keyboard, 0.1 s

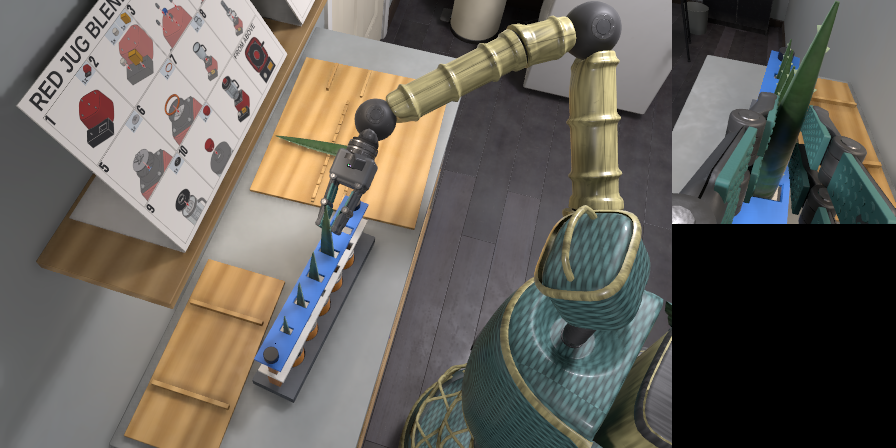R -15 1092 665, -40 42 -82, -89 3 45, 21. Base. Camera 2223, 0 86 52, 100 0 0

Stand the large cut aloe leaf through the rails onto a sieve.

> f8 x1
